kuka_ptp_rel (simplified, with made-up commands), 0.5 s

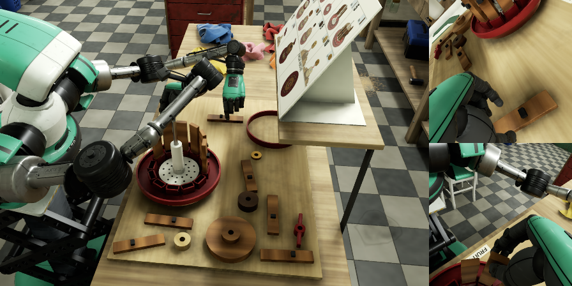R joints 118 10 -82 66 142 -98 -43, 426 66 197, -34 -17 -92, -47 88 1, 7, tips 15 35 124, 23 57 126, 7 57 125, -10 42 56, -22 42 51. L joints 81 44 -40 64 97 -103 -73, 589 299 50, -1 1 -100, 1 100 1, 25, tips 15 -19 125, 15 -75 126, 6 -44 74, -10 -40 66, -21 -39 60. Torso joints 153. Base. Camera 652 -749 826, -8 75 -66, 99 10 -1

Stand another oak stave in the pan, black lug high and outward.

R: PTP_REL {A1 -0.99, A2 1.30, A3 0.40, A4 2.04, A5 -0.59, A6 1.96, A7 -0.72}
R: GRIP(0.0)
L: PTP_REL {A1 -0.49, A2 0.15, A3 0.04, A4 -0.08, A5 -0.06, A6 0.27, A7 -0.48}
L: GRIP(24.9)
